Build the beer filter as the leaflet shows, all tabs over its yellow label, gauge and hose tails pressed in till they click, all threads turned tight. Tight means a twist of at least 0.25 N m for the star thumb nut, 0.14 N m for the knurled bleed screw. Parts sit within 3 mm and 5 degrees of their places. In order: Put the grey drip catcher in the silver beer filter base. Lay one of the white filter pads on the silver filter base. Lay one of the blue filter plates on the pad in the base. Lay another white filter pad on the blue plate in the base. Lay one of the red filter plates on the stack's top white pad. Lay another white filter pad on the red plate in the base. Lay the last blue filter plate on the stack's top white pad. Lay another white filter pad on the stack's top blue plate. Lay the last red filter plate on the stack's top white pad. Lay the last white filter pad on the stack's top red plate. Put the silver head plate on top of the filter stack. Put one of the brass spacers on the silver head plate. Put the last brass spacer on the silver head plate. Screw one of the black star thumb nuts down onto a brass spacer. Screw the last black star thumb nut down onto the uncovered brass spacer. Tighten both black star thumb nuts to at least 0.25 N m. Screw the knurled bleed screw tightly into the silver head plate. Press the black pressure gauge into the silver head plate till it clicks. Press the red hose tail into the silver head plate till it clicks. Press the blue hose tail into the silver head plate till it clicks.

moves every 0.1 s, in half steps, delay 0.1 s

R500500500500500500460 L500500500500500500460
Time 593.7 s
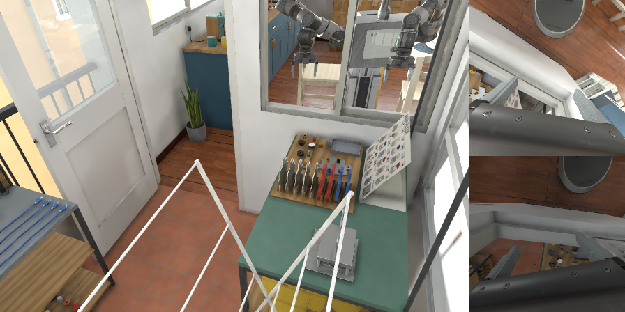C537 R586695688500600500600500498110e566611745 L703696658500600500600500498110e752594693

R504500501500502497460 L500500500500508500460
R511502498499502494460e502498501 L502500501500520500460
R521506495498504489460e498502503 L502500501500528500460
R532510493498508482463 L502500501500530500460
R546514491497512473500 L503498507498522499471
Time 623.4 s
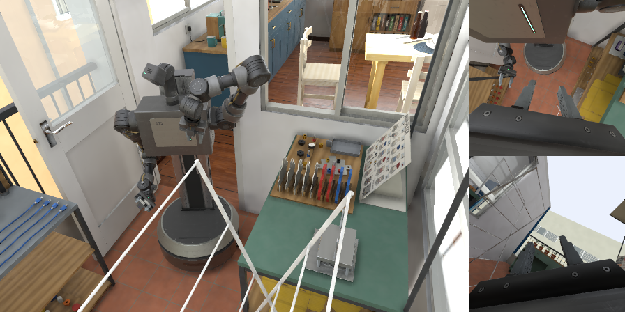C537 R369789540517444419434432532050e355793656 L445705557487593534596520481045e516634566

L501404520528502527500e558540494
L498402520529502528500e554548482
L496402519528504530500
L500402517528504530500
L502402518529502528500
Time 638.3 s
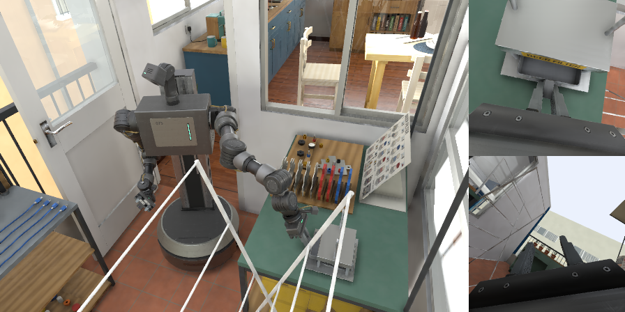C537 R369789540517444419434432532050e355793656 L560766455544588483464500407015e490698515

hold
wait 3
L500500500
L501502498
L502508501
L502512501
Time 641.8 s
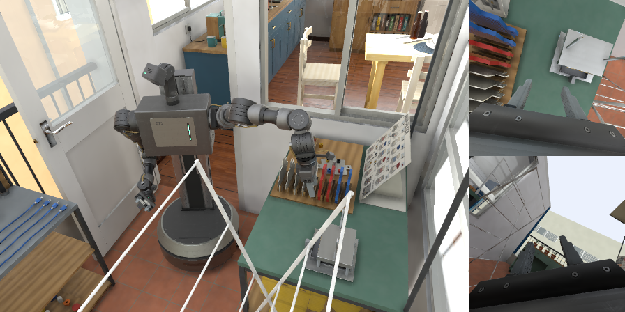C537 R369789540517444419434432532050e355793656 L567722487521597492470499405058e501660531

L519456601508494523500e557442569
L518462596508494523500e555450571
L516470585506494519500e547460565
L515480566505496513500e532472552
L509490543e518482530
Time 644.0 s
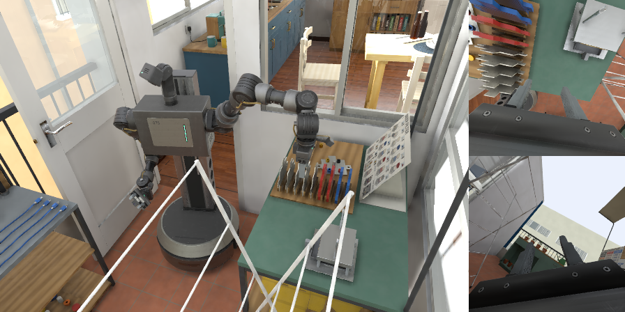C537 R359789545508444417438432540050e359793663 L558711498500600500464500407058e507642542

L500500500
hold
R500500500
hold
hold
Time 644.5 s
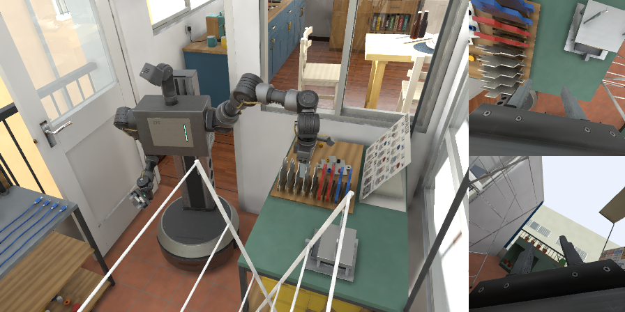C537 R359789545508444417438432540050e359793662 L559711499500600500464500407058e508642542

hold
L500500503
L504500508
L514500525
L527498546
L539498569
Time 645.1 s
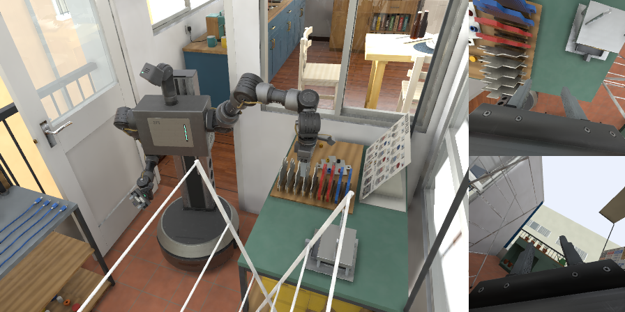C537 R359789545508444417438432540050e359793662 L560712501500600500464500407058e508642542

L548500585
L552510590
L551524587
L547544579
L539560566
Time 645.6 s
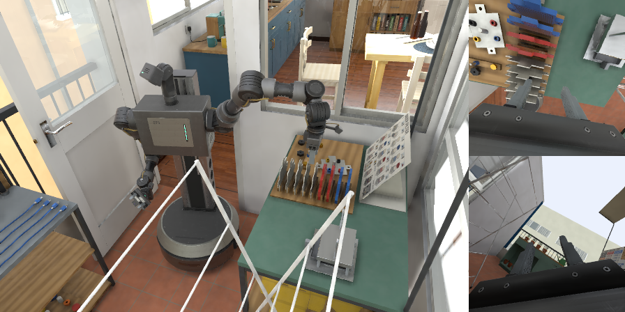C537 R359789545508444417438432540050e359793662 L574715525500600500464500407058e512642545

L529564550
L519558535
L511540520
L504522508
L500510503
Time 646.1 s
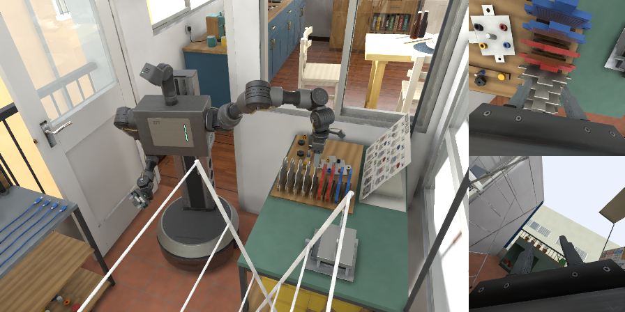C537 R359789545508444417438432540050e359793662 L580729535500600500464500407058e517649540

hold
hold
L500500500
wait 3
L500506500
L500514500
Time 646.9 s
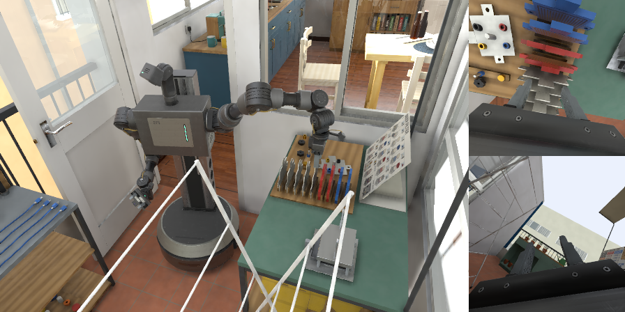C537 R359789545508444417438432540050e359793662 L580730536500600500464500407058e517649540

L502526501500502500500
L502534501
L500538500
L500534500
L500522500
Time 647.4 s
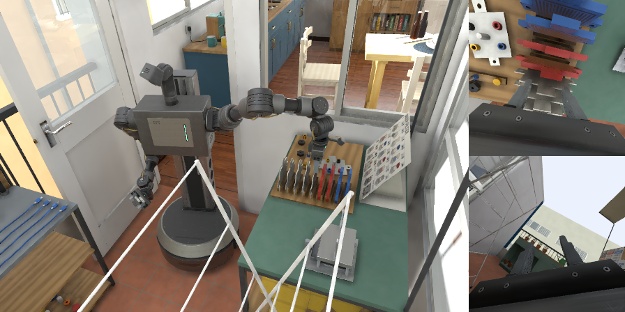C537 R359789545508444417438432540050e359793662 L580739536500600500463500407058e518655536

L499512502
hold
hold
L500498500500500500460
L500500500500500500460
L500500500500500500460
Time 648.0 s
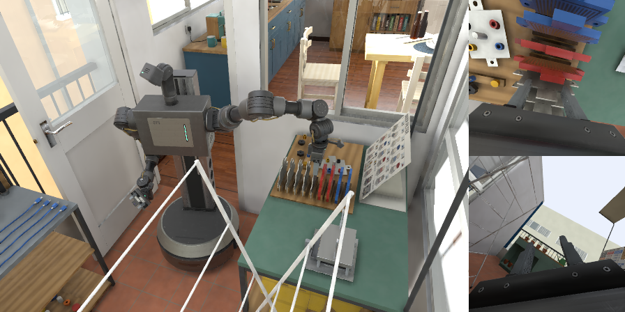C537 R359789545508444417438432540050e359793662 L580741536500600500463500407056e518655535

L500500500500500500460
L500500500500500500464
hold
L498498499
L498488496
L496478492
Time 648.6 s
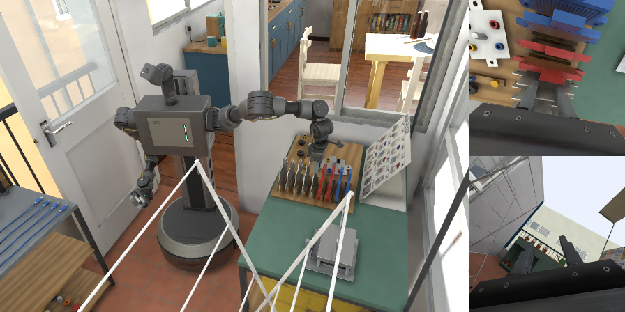C537 R359789545508444417438432540050e359793662 L580741536500600500463500407035e518655535

L491464479
L484452460
L475448438
L468450424
L466454415498500499500
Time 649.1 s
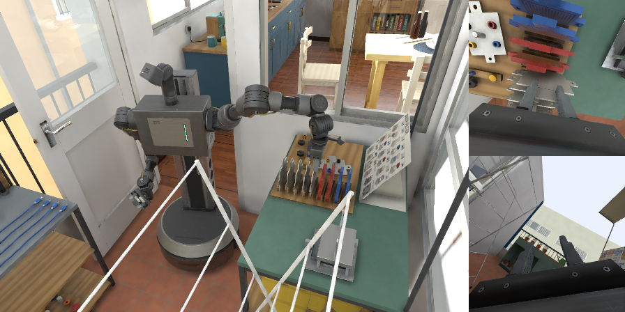C537 R359789545508444417438432540050e359793662 L576729525500600500463500407035e513649538

L468456414497500498500
L473464427496500492500
L480472445493500485500
L490482461490500476500
L497486476487500469500
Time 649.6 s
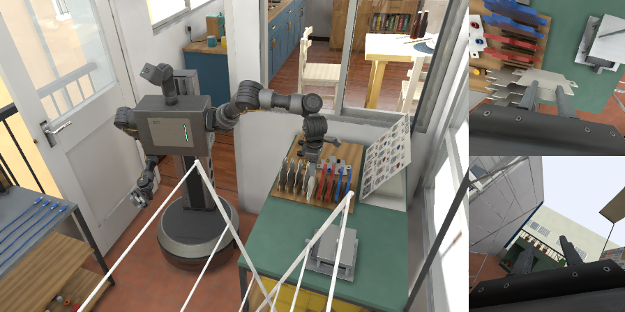C537 R359789545508444417438432540050e359793662 L569720507506600498463500407035e506646537

L501488484485500465500
L504488488486500464500
L504490488486500464500
L504490488486500464500
L502488490486500464500
